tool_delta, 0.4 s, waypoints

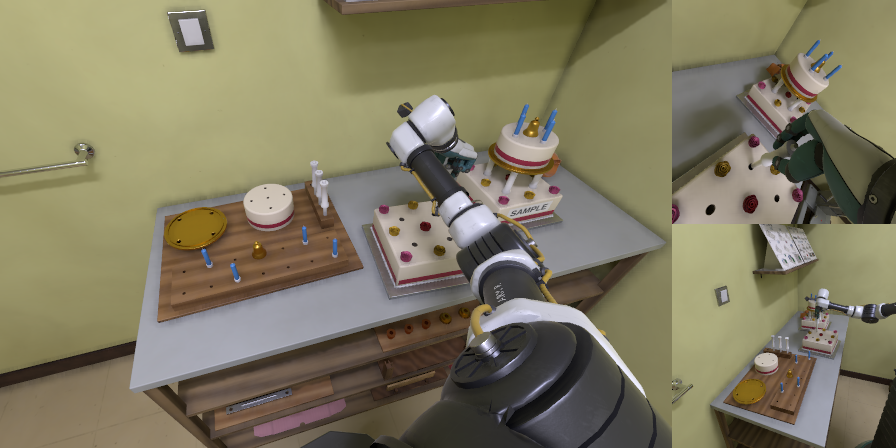R 277 490 678, 4 100 3, 85 -5 53, 8, tips 16 33 124, 25 55 126, 7 57 125, -10 43 56, -22 42 51. Base. Head -41 44. Camera 717, 0 70 72, 100 0 0

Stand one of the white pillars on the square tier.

R500499520500500500492t502524491i496487495m499488494r500500500l501500500 B500500500 E500500
